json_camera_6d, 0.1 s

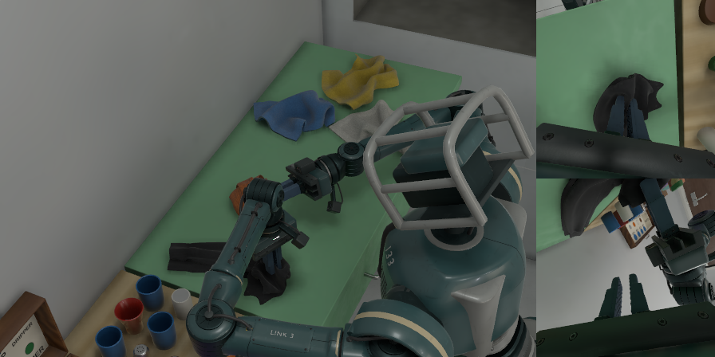R 6 41 1785, -86 40 -32, 46 31 -83, 13. L 11 185 1766, 9 73 68, -80 46 -39, 7. Base. Camera 2174, -8 -72 -68
{"right": {"position": [0.006, 0.041, 1.785], "rotation": [0.234, 0.861, 0.452, 0.460, 0.312, -0.831], "gripper": 0.013}, "left": {"position": [0.011, 0.185, 1.766], "rotation": [0.600, 0.506, -0.619, -0.795, 0.460, -0.395], "gripper": 0.007}, "base": [0.000, 0.000, 0.000]}

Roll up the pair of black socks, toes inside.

{"right": {"position": [0.006, 0.041, 1.785], "rotation": [0.234, 0.861, 0.452, 0.460, 0.312, -0.831], "gripper": 0.013}, "left": {"position": [0.009, 0.182, 1.763], "rotation": [0.477, 0.570, -0.669, -0.874, 0.384, -0.297], "gripper": 0.006}, "base": [0.000, 0.000, 0.000]}
